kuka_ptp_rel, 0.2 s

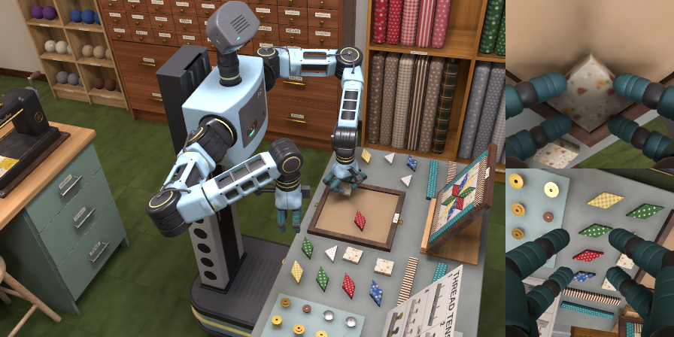R joints 126 86 -105 126 -75 105 116, 350 -337 262, 0 0 -100, -27 96 0, 30, tips 19 -23 131, 19 23 131, -19 23 131, -19 -23 131. L joints 87 27 -108 108 -99 73 -53, 394 56 37, 0 0 -100, -71 -70 0, 30, tips 19 23 109, 19 -23 109, -19 -22 109, -19 22 109. Torso joints 646. Base. Camera 704 -1212 1250, -35 68 -64, 92 38 -10

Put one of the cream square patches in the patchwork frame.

R: GRIP(30.1)
L: PTP_REL {A1 -0.32, A2 -0.27, A3 -0.19, A4 -0.32, A5 -0.29, A6 -0.25, A7 0.07}
L: GRIP(14.9)
